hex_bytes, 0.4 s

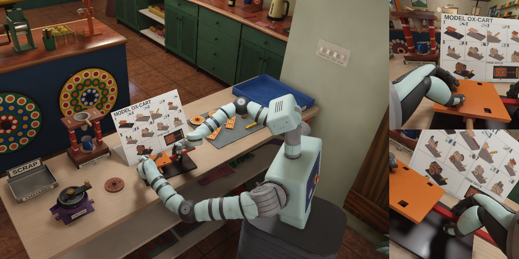R -51 1218 1376, -22 96 -15, -45 4 89, 22, tips 13 22 104, 18 57 106, 4 57 106. L -171 1182 1296, 41 66 63, 83 1 -55, 20, tips 13 -23 105, 18 -55 105, 3 -56 105. Base. Camera 2088, 2 60 80, 100 -4 0

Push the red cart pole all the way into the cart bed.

8498077C27A15FA790B8D8008008008008008008008008007FD8007FE800800800B3B80080080080080080080D7FC805800800800
